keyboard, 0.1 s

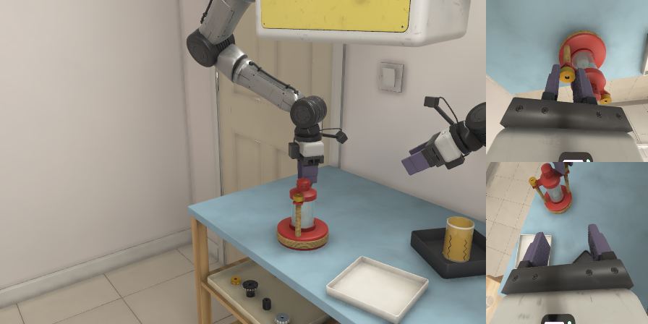R 380 360 1004, -70 58 42, 51 0 86, 66. L 157 447 1142, 0 100 0, 20 0 -98, 25. Base. Camera 598, -1 33 94, 100 3 0

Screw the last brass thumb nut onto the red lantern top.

L> z10
